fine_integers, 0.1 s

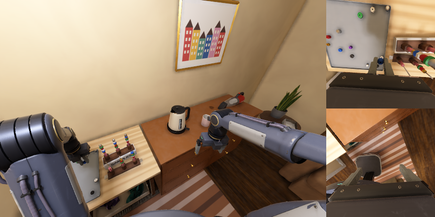R 364 -253 1063, 0 -1 -100, 0 -100 1, 110. L 398 425 957, 0 0 -100, 41 -91 0, 17. Base. Camera 59 -4 1568, 80 -4 -60, -5 -100 0
36430,-25304,106292,31353,-45,51,11000,39778,42461,95699,-30722,-6548,-41,1747,0,0,0

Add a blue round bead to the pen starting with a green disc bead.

36433,-25343,106283,31362,-43,59,11000,40556,37451,97522,-30752,-6540,11,10,13,-12,-5
